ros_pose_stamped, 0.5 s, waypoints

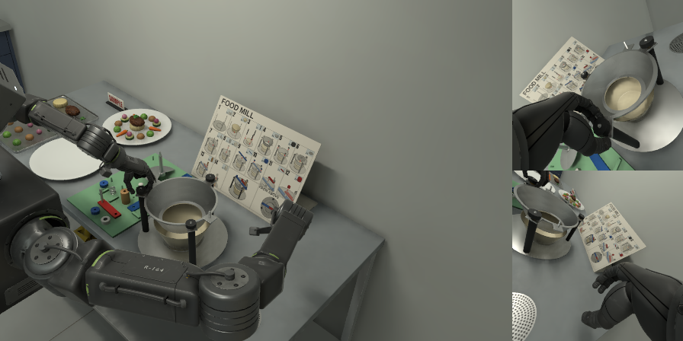R 534 -340 211, 0 0 -100, 76 65 0, 40, tips 13 14 105, 20 66 105, 5 66 105, -8 34 55, -18 33 50. L 458 107 172, 0 0 -100, -91 41 0, 28, tips 12 -19 105, 20 -61 105, 5 -59 105, -8 -34 55, -18 -33 50. Base. Camera -152 -809 1063, 62 50 -60, 66 -75 5
right_pose: {position: {x: 0.5337, y: -0.3396, z: 0.2109}, orientation: {x: -0.421, y: -0.907, z: -0.001, w: 0.001}}
right_gripper: {position: 0.0396}
right_thumb: {thumb_x: 0.0127, thumb_y: 0.0135, thumb_z: 0.1049}
right_index: {index_x: 0.0200, index_y: 0.0658, index_z: 0.1054}
right_middle: {middle_x: 0.0052, middle_y: 0.0656, middle_z: 0.1055}
right_ring: {ring_x: -0.0080, ring_y: 0.0336, ring_z: 0.0554}
right_little: {little_x: -0.0179, little_y: 0.0328, little_z: 0.0500}
left_pose: {position: {x: 0.4583, y: 0.1066, z: 0.1723}, orientation: {x: -0.541, y: 0.841, z: 0.001, w: 0.001}}
left_gripper: {position: 0.0284}
left_thumb: {thumb_x: 0.0122, thumb_y: -0.0194, thumb_z: 0.1047}
left_index: {index_x: 0.0198, index_y: -0.0614, index_z: 0.1052}
left_middle: {middle_x: 0.0054, middle_y: -0.0594, middle_z: 0.1054}
left_ring: {ring_x: -0.0079, ring_y: -0.0339, ring_z: 0.0551}
left_little: {little_x: -0.0179, little_y: -0.0328, little_z: 0.0496}
base: {forward: 0.0000, left: 0.0000, turn_left: 0.000}

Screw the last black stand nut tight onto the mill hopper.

right_pose: {position: {x: 0.5333, y: -0.3395, z: 0.2110}, orientation: {x: -0.421, y: -0.907, z: -0.001, w: 0.001}}
right_gripper: {position: 0.0394}
right_thumb: {thumb_x: 0.0128, thumb_y: 0.0133, thumb_z: 0.1049}
right_index: {index_x: 0.0200, index_y: 0.0659, index_z: 0.1054}
right_middle: {middle_x: 0.0052, middle_y: 0.0659, middle_z: 0.1057}
right_ring: {ring_x: -0.0080, ring_y: 0.0336, ring_z: 0.0551}
right_little: {little_x: -0.0178, little_y: 0.0329, little_z: 0.0496}
left_pose: {position: {x: 0.4593, y: 0.1037, z: 0.1720}, orientation: {x: -0.540, y: 0.841, z: 0.001, w: 0.001}}
left_gripper: {position: 0.0259}
left_thumb: {thumb_x: 0.0128, thumb_y: -0.0223, thumb_z: 0.1047}
left_index: {index_x: 0.0198, index_y: -0.0574, index_z: 0.1051}
left_middle: {middle_x: 0.0054, middle_y: -0.0568, middle_z: 0.1054}
left_ring: {ring_x: -0.0080, ring_y: -0.0339, ring_z: 0.0544}
left_little: {little_x: -0.0176, little_y: -0.0328, little_z: 0.0489}
